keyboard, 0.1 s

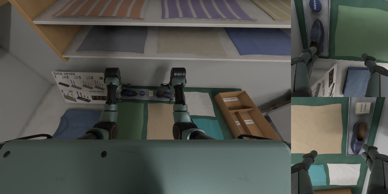R 185 651 389, 0 100 0, 0 0 100, 115, tips 0 -66 145, 12 65 147, -12 66 147. L -185 653 391, 0 100 0, 1 0 -100, 115, tips 0 66 146, 12 -66 147, -12 -65 147. Base. Head 0 60. Camera 838, 0 87 49, 100 0 0

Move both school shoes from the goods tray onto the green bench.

R> a2 f2 w14 L> d1 f2 w15
